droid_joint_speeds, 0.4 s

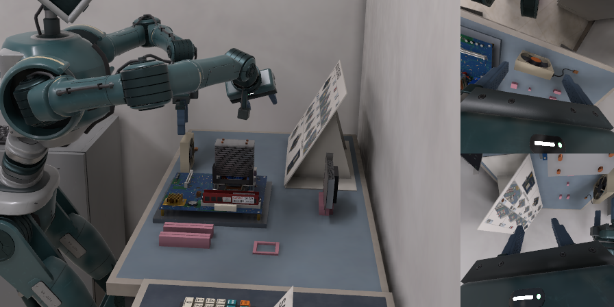R joints 108 37 -103 98 -60 35 -40, 527 1 255, 28 75 -60, -95 13 -27, 56. L joints 101 65 -97 135 95 -88 -110, 320 226 130, 0 0 -100, 0 100 0, 109. Torso joints 344. Base. Camera 448 -1676 708, 0 94 -33, 100 0 0

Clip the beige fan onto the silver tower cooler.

[0.00, 0.00, 0.00, 0.01, -0.01, -0.02, 0.02, 0.49, -0.04, 0.01, -0.01, 0.04, -0.05, 0.02, -0.17, 0.00, 0.000, 0.000, 0.000, 0.000]
